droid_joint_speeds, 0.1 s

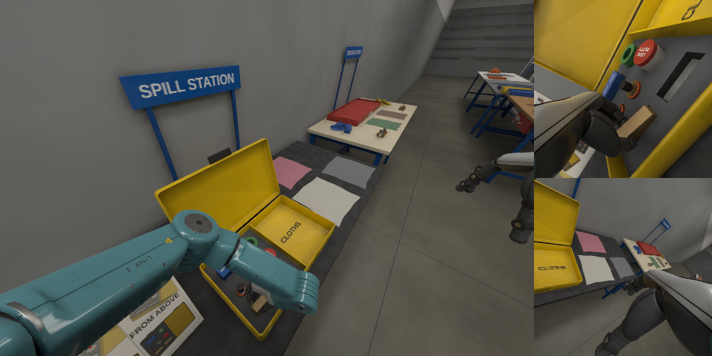R joints 65 71 -28 127 -104 100 -136, 400 -335 469, 0 0 -100, 100 0 0, 96, tips 15 -12 123, 21 106 124, 4 106 125. L joints 66 -2 -117 82 62 -103 150, 314 74 57, -25 16 -96, -52 -85 0, 19, tips 15 -29 125, 22 -63 125, 4 -63 125. Torso joints 449. Base. Camera 115 15 701, 79 14 -60, 17 -99 0

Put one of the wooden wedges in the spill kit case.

[0.00, 0.00, 0.00, -0.01, 0.00, -0.01, -0.01, 0.00, 0.000, 0.000, 0.000, 0.000, 0.000, 0.000, 0.000, 0.000, 0.000, -0.06, -0.03, -0.02, -0.11, -0.05, 0.05, -0.04, 0.96, 0.000, 0.000, 0.000, 0.000, 0.000, 0.000, 0.000, 0.000, 0.000, -0.001, 0.000, 0.000, 0.00]
